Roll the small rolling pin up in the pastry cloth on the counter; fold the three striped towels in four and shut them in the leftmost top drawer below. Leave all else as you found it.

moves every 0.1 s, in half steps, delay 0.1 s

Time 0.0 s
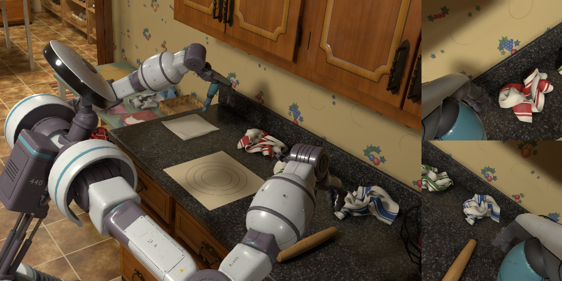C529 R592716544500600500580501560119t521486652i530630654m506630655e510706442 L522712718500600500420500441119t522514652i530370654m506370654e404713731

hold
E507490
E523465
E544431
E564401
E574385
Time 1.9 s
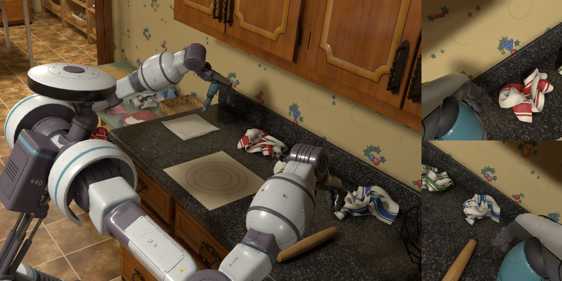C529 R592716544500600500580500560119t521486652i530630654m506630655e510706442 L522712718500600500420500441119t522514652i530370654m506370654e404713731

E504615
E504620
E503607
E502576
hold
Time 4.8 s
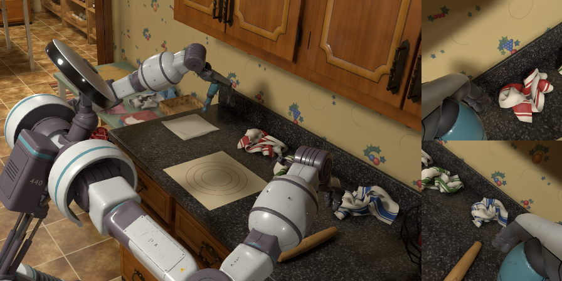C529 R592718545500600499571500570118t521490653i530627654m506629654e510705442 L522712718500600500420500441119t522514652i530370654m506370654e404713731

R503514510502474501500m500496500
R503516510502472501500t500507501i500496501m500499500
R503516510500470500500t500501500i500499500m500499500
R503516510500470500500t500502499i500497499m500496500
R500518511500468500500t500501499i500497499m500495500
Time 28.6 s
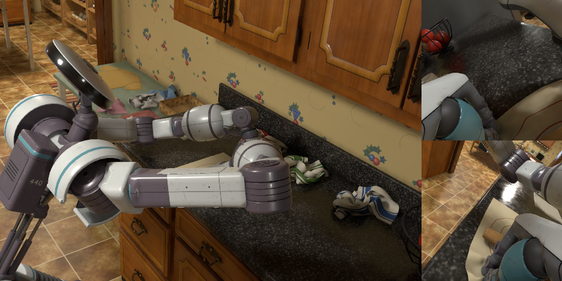C529 R521758618500600500443500582000t520552653i531561654m506558653e542663494 L558757645500600500443500582000t520445650i527433653m506437652e445738701

R496476505 L495474507
R495474507 L494474508m501505498
R494480508 L496480509i499519492
L498490504
Lt504476489
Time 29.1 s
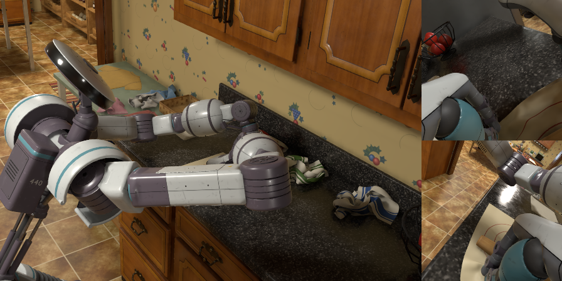C529 R520752620500600500443500582000t520552653i531561654m506558653e541660494 L557751646500600500443500582000t521445650i531434653m506437652e445735702

hold
Lt503481491i499515493m500503498
Lt502488495i499511496m500501500
Lt501495498i500506498m499499501
Lt500502500i500501500m499497502
R500500500 Lt500505501i500499501m499496502
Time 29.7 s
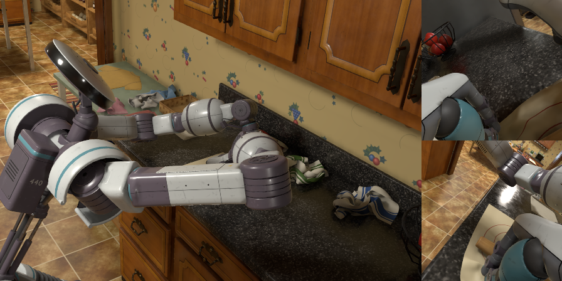C529 R520751620500600500443500582000t520552653i531561654m506558653e541660495 L557750647500600500443500582000t521446651i530434654m506437653e445735702

L500500500
Lt500501500i500500499m500499500
Lt502487495i500509496m501504498
Lt503476490i499516493m501508496
Lt504473488i499518492m501509496
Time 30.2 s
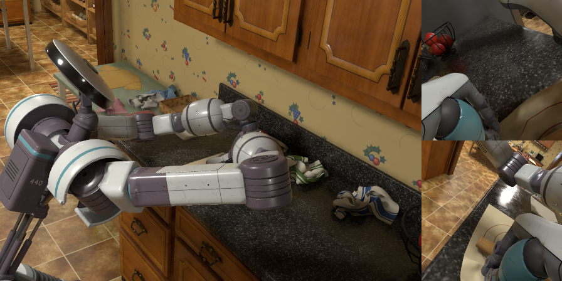C529 R520751620500600500443500582000t520552653i531561654m506558653e541660495 L557750647500600500443500582000t521447651i531435654m506435653e445735702

Lt503483493i499512495m500505498
Lt502491496i498507497m500501499
Lt501499499i497501499m500499500
Lt500506501i499497501m500497501
Lt500507501i500497501
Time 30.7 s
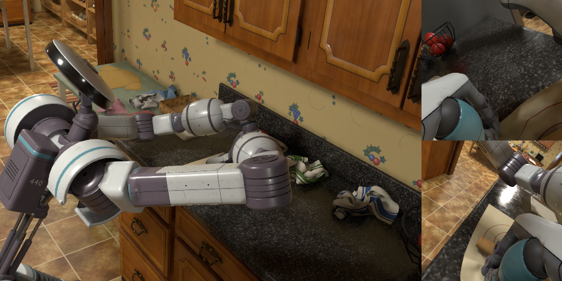C529 R520751620500600500443500582000t520552653i531561654m506558653e541660495 L557750647500600500443500582000t520445650i532434654m506436653e445735702

Lm500498501
Lt501496499i499503499m500501500
Lt500507502i499499501m500500501
Lt500504502i499501501m500502501
Lt500503502i500501501
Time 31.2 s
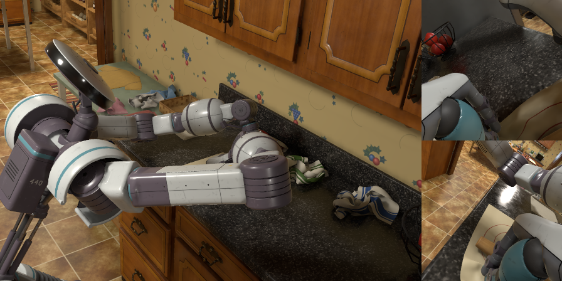C529 R520751620500600500443500582000t520552653i531561654m506558653e541660495 L557750647500600500443500582000t520452651i531433655m505434654e445735702

Lt501499501
Lt501497500i500502499
Lt501497500
Lt501497501
Lt501497500i499501499
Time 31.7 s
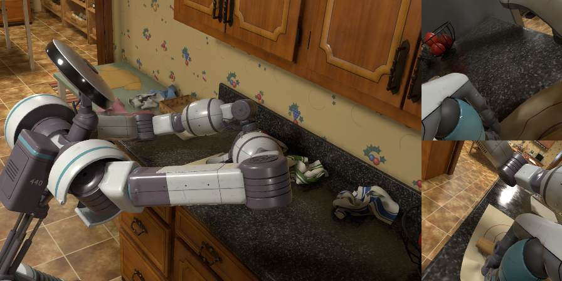C529 R520751620500600500443500582000t520552653i531561654m506558653e541660495 L557750647500600500443500582000t521451653i531435655m506436655e445735702

Lt502488496i499510497m501504498
Lt503478491i498516494m501508496
Lt503475489i499518492m501508495
Lt502484493i499512494m500504497
Lt502492496i500507497m500501499
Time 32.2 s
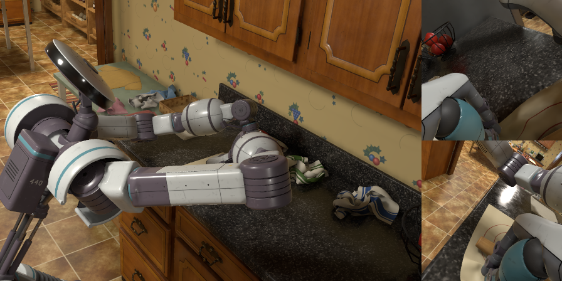C529 R520751620500600500443500582000t520552653i531561654m506558653e541660495 L557750647500600500443500582000t521447652i531437654m506439653e445735702

Lt501500499i499501500m499499501
Lt500502500i501500500m500498501
hold
Li500501500
hold
Lt501498499i499502499
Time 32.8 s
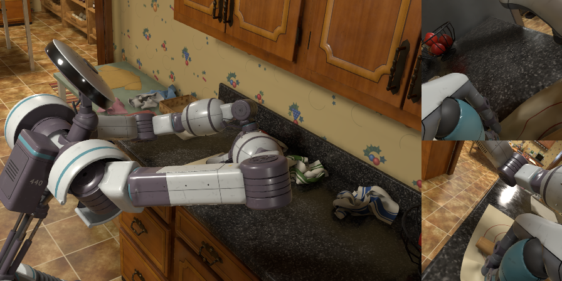C529 R520751620500600500443500582000t520552653i531561654m506558653e541660495 L557750647500600500443500582000t520450652i531435655m506437654e445735702

Lt502486495i499510496m500504498
Lt502485495i499510496m500505498
Lt501494498i500504498m500502499
Lt501502501i500499500m500499501
Lt500502500
hold
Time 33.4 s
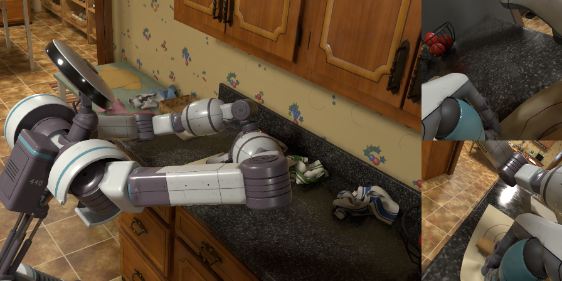C529 R520751620500600500443500582000t520552653i531561654m506558653e541660495 L557750647500600500443500582000t520449652i531436654m506437654e445735702

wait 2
Lt502491498i499507498m500503499
Lt503479492i499514494m501506496
Lt504473488i498518491m501509495
Lt503481492i498513494m501505497
Lt501490496i497506498m500503499
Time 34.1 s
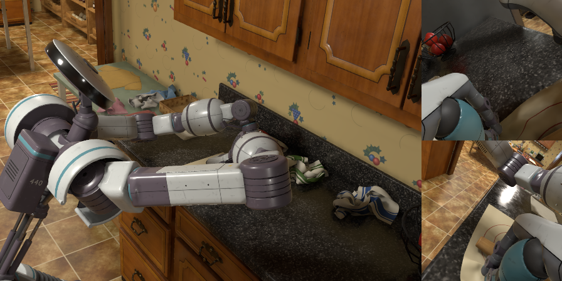C529 R520751620500600500443500582000t520552653i531561654m506558653e541660495 L557750647500600500443500582000t521446651i533439653m506439653e445735702

Lt501498499i497500500m499500500
Lt500505501i499497501m499498501
hold
hold
hold
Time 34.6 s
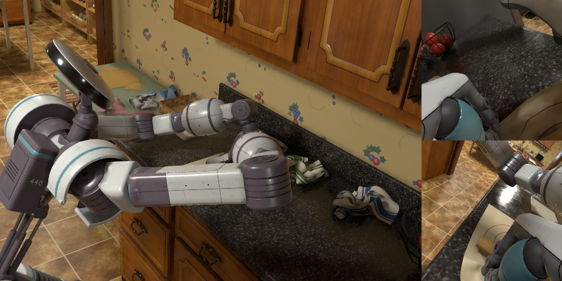C529 R520751620500600500443500582000t520552653i531561654m506558653e541660495 L557750647500600500443500582000t520449651i532435655m505437654e445735702

Lt501492498i499506498m500503499
Lt503480492i499514494m501507496
Lt504473488i498518491m501509495
Lt503482493i498512495m501506497
R499498502 L499498502t502491497i496505498m500503499
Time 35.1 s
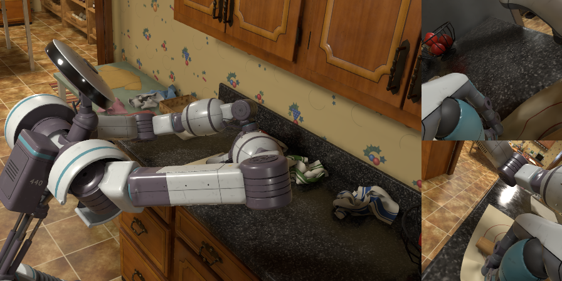C529 R520751620500600500443500582000t520552653i531561654m506558653e541660495 L557750647500600500443500582000t520443649i535442652m505438653e445735702

R496492505 L496492505t501502500i496498501m500501500
R494486508 L492486508t501508502i499496501m500498500
R493482512 L491482511t501508502i500496502m500498501
R489482515 L490482513
R489482517 L489482515
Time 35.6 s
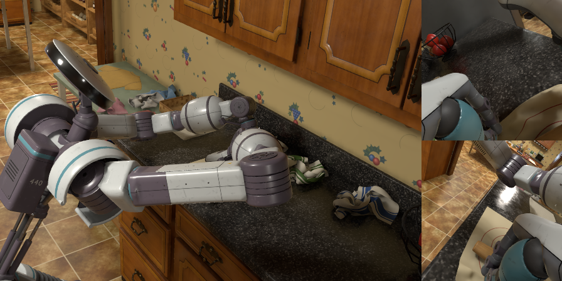C529 R519749622500600500443500582000t520552653i531561654m506558653e541659496 L556748648500600500443500582000t519446649i532437654m505436654e444734703

R488484519 L488484519t501494498i499505497m500503498
R487488521t501499500i499502500m500507502 L487488521t503481493i499514494m501507496
R485490520t500498500i499504501 L485490520t504472487i498519490m501510494
R488492519 L487492516t503479491i498514494m501507497
R489494515t500501499i500500499m500502500 L489494515t503488495i501510496m501504498
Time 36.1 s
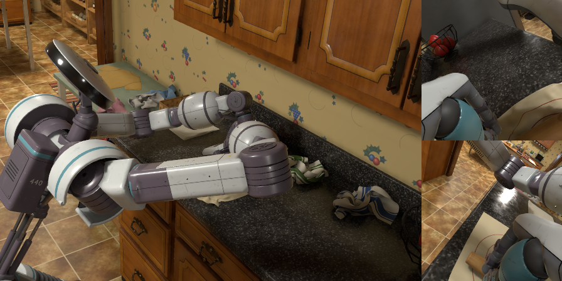C529 R515745627500600500443500582000t520550653i531565655m506564655e541655501 L552744653500600500443500582000t517446649i526436654m505438653e442733706

Rt501503499i500498499 Lt504495498i506506498m501502499
Rt502513495i500492496m500496498 Lt501503500i500499500m500499500
Rt502518493i499488495m500494497 Lt500507501i499496501m499498501
Rt502510497i499493498m500497499
Rt501501500i499499500m501500500 Li500498501m500499501
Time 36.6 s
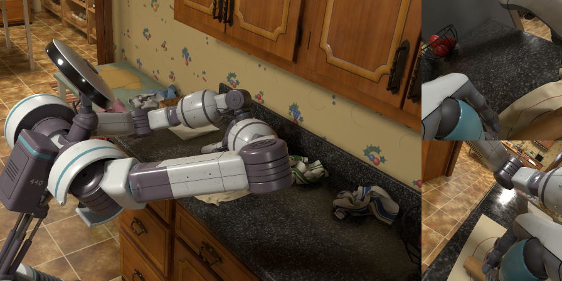C529 R514745628500600500443500582000t520553652i531564654m506563654e541654503 L551743654500600500443500582000t519448649i533436654m505436654e441733707

Rt501500500i500499500m500500501 Lt501490497i499507497m501504498
Ri500500499 Lt500509502i499499501m501499500
Ri500499499m500499500 Lt501506503i499498501
Lt501506503m500498501
Li499500500
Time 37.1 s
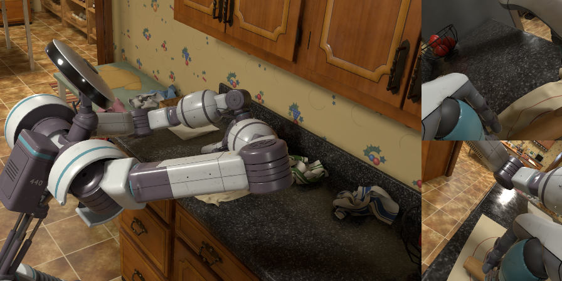C529 R514745628500600500443500582000t520552652i531565655m505563655e541654503 L551743654500600500443500582000t519455651i532434655m505435654e441733707

R501500498500504500500t501501499i500499500m500500499 L503500499500496500500t501500500i499494499m500494500
R500500494500512500500t500497500i500502500m500503500 L507500499500488500500i499495500
R502500490500518500500t500495500i500504500m500505500 L510500496500480500500t501501500i500494500m500494500
R502500486500522500500t500491501i501509501m500509501 L513500495500476500500t500503500i500495500m500496500
R502500484500526500500t501495500i500505500m500504500 L513500495500474500500t501503501m500496500
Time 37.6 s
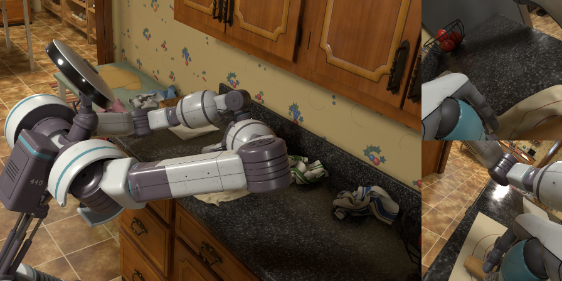C529 R515745627500600500451500587000t520548652i531568655m506567654e540652501 L553743654500600500435500576007t521456653i530429655m505428655e440733707

R502500484500528500500t501494501i499505500m500505500 L516500493501472498500t500505501i499495500m501495500
R504500484501530498500t501497501 L516500493501470498500t501503501i499497500m501497500
R503500486501530498500t500495500i499505500m500506500 L514500493501468498500t500505500i500495500m500495500e497498503
R505500487501532498500t500497500i500503500m500503500 L513500490500468500500t500502500i500498500m500498500e497496503
R507502488500532500500t501495500i500505500m500506500e460422514 L511502489500466500500t500504500i500496500m500495500
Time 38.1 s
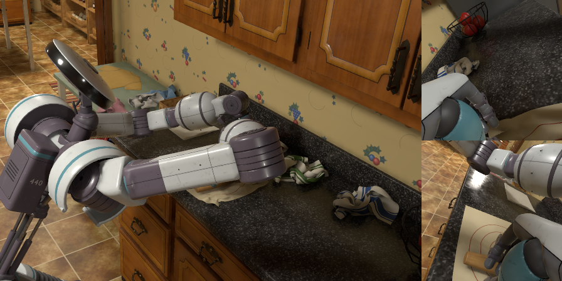C529 R516745623500600500475500597015t521540653i530576655m506575654e535643497 L557744652500600500417500556020t521462653i530422655m506422654e440733707

R507502488500532500500t501499500i500501500m500502500e457420521 L509504489501466498500t500501500i500499500m500499500
R509504489500532500500t501496500i500504500m500505500e462432523 L509504489501468498500t500505500i500496500m500496500
R507504488499532497500t500498500i500502500m500502500e474454515 L509504489501468498500t500502500i500498500m500499500
R507506488499530497500t500495500i500505500m500505500e493490497 L507506488500468500500t500505500i500495500m500495500
R508508490500528500500t500498500i500502500m500502500e508522480 L506508490500470500500t500501500i500498500m500498500
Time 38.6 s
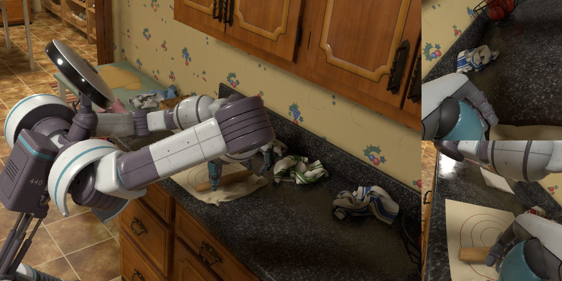C529 R517746620500600500503500600024t521536653i530580655m506580654e526627500 L559745649500600500404500529028t521466653i530418655m506418654e441733707

R510508491502526501500t500495500i500505500m500505500 L508508492500474500500t500504500i500496500m500495500
R508508492500524500500t500498500i500502500m500502500 L508510492503476499500t500502500i500499500m500499500
R505506493501522498500t500495500i500505500m500505500 L505508493503478499500t500505500i500496500m500496500
R503504497501516498500t500493500i500507500m500507500 L502506494500484500500t501507500i500493500m500494500
Rt500490500i500509500m500510500 L501502498t501510500i500490500m500490500
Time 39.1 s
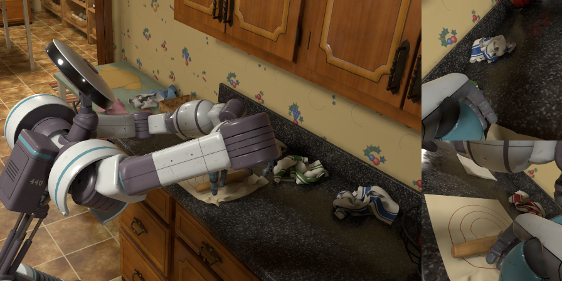C529 R519748618500600500525500597036t521530653i530586655m506586654e529634495 L561747647500600500400500507038t521471653i530413655m506413655e442735705

R500502500t500491500i500508500m500508500
Lm500496500
hold
hold
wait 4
R492502510 L492504510
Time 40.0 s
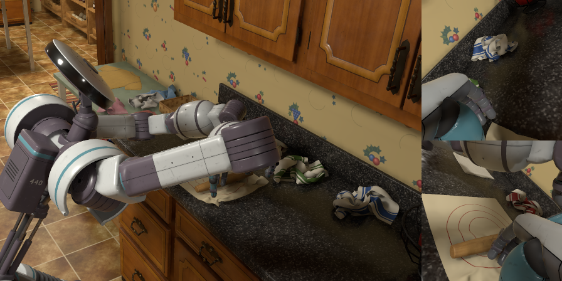C529 R519748618500600500526500597055t521520653i530596655m506596654e529635494 L561747647500600500400500506055t522480653i530404655m506404655e443735704

R485506520 L485508520
R480508527 L480510527
R483506525 L482508527
R489504515 L489504517
hold
